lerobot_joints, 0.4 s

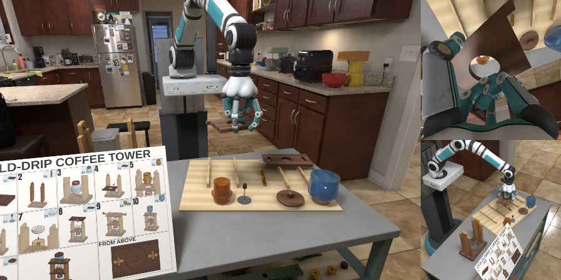R joints -9 41 78 0 60 2, 689 103 265, 1 -1 -100, 99 13 1, 94, tips 0 -79 147, -19 7 93, 24 34 147, -25 35 147, 10 3 128. Torso joints 776. Base. Camera 1380 -133 502, -91 19 -37, 21 98 -2
{"j1.pos": -9.4, "j2.pos": 41.3, "j3.pos": 78.1, "j4.pos": -0.4, "j5.pos": 60.2, "j6.pos": 2.2, "grip.pos": 59, "thumb_x.pos": 0.0, "thumb_y.pos": -79.5, "thumb_z.pos": 147.4, "index_x.pos": -19.5, "index_y.pos": 6.8, "index_z.pos": 93.1, "middle_x.pos": 24.3, "middle_y.pos": 34.2, "middle_z.pos": 147.0, "ring_x.pos": -25.2, "ring_y.pos": 34.8, "ring_z.pos": 147.2, "little_x.pos": 10.2, "little_y.pos": 3.3, "little_z.pos": 128.4, "t1.pos": 776.1, "forward.pos": 0.0, "left.pos": 0.0, "turn_left.pos": 0.0}

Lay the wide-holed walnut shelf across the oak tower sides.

{"j1.pos": -8.1, "j2.pos": 41.2, "j3.pos": 77.5, "j4.pos": -0.5, "j5.pos": 61.0, "j6.pos": 9.4, "grip.pos": 49, "thumb_x.pos": 0.0, "thumb_y.pos": -66.2, "thumb_z.pos": 149.9, "index_x.pos": -19.9, "index_y.pos": 6.5, "index_z.pos": 93.5, "middle_x.pos": 22.7, "middle_y.pos": 24.9, "middle_z.pos": 144.6, "ring_x.pos": -23.2, "ring_y.pos": 26.1, "ring_z.pos": 145.1, "little_x.pos": 10.1, "little_y.pos": 3.3, "little_z.pos": 128.6, "t1.pos": 776.1, "forward.pos": 0.0, "left.pos": 0.0, "turn_left.pos": 0.0}
